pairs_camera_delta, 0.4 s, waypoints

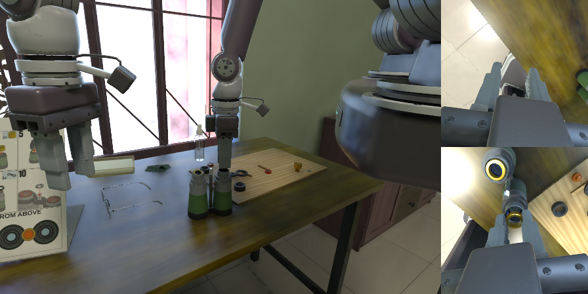R 9 34 626, -2 95 33, -10 -33 94, 22. L -209 37 354, -2 94 33, 23 -32 92, 36. Base. Camera 382, 3 -94 -33

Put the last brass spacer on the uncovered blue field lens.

R: position x=+0 y=+10 z=+4 grip=-22 | L: position x=+0 y=+0 z=+0 rotation rx=-0.1 ry=+0.1 rz=+0.0 | base forward=+0 left=+0 turn_left=+0.0
